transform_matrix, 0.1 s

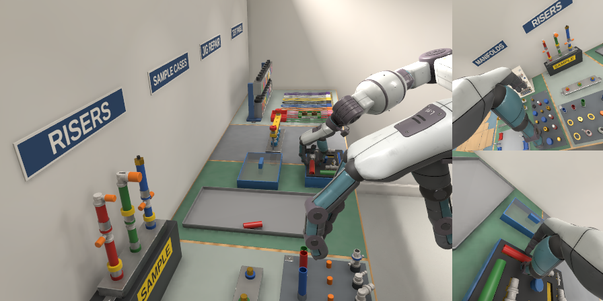R 513 -520 71, -2 -13 -99, 97 -26 1, 13, tips 21 33 153, 24 78 155, 9 55 85. L 584 418 445, 0 0 -100, -100 0 0, 119, tips 22 14 152, 30 -130 154, 6 -130 154. Base. Camera 722 761 714, 9 -91 -41, -100 -7 -6
right matrix: 0.258 0.966 -0.022 0.513 0.957 -0.259 -0.134 -0.520 -0.135 0.014 -0.991 0.071; gripper: 0.013; thumb: 0.021 0.033 0.153; index: 0.024 0.078 0.155; middle: 0.009 0.055 0.085
left matrix: 0.001 -1.000 0.003 0.584 -1.000 -0.001 -0.003 0.418 0.003 -0.003 -1.000 0.445; gripper: 0.119; thumb: 0.022 0.014 0.152; index: 0.030 -0.130 0.154; middle: 0.006 -0.130 0.154
base: 0.000 0.000 0.000

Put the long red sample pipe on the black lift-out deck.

right matrix: 0.258 0.966 -0.022 0.513 0.957 -0.259 -0.134 -0.520 -0.135 0.014 -0.991 0.073; index: 0.023 0.078 0.155; middle: 0.009 0.055 0.084
